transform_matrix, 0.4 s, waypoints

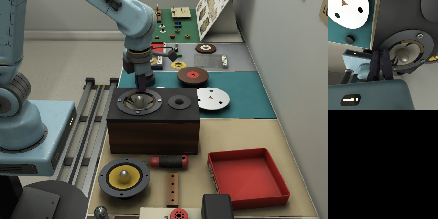R 474 -32 143, 1 -1 -100, 48 -88 1, 7. Base. Camera 570 -805 641, -3 80 -60, 100 4 -1
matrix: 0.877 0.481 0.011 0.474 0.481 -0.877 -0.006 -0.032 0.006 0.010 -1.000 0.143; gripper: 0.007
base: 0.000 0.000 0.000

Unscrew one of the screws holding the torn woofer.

matrix: 0.222 0.975 0.007 0.476 0.975 -0.222 -0.004 -0.029 -0.002 0.008 -1.000 0.143; gripper: 0.005
